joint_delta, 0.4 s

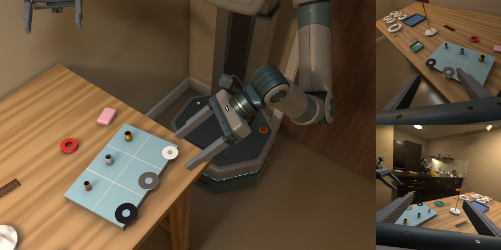R joints 121 8 138 124 -70 -115 12, 593 -327 1121, 74 67 -7, 67 -74 3, 128. L joints 35 25 -13 113 -129 86 -13, 697 172 987, 58 -52 -63, -71 -70 -7, 94. Torso joints 713. Camera 1127 426 1669, -56 -32 -76, -50 87 0

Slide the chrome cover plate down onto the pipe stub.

R500500500500499499500500 L577404378343395537536493
